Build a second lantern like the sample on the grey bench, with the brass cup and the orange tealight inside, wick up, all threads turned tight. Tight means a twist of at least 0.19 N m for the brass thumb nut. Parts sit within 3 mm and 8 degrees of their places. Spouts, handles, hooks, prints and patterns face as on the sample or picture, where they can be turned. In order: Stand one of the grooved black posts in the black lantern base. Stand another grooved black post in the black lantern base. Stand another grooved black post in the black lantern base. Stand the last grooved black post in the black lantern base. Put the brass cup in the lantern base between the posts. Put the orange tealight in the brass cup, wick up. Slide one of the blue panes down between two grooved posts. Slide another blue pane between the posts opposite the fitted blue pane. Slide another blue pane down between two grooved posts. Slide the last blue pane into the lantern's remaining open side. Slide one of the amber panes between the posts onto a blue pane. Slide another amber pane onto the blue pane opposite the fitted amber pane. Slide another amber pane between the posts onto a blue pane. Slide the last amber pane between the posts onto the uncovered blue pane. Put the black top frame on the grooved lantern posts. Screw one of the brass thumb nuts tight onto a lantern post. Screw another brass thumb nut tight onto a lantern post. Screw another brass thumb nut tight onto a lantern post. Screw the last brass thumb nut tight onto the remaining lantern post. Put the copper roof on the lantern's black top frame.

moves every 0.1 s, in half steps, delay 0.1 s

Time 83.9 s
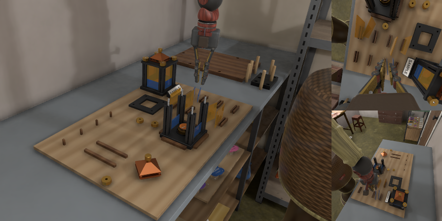C530 R541612504500600499403500524010e586457467

R506532511
R506516501
hold
hold
R501498502500500500505
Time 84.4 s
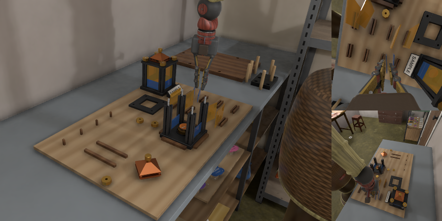C530 R542618507500600500403500523010e584460469

hold
hold
hold
R504498499
R506510501
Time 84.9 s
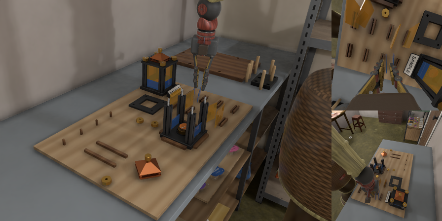C530 R542618507500600500403500523015e584461469

R508524504500502500500
R508534504
R504530502
R502518499
hold
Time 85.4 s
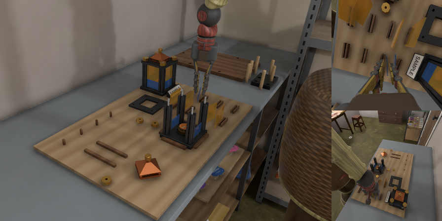C530 R543625508500600500403500524015e581465472

hold
R504496499500500500484
hold
hold
hold
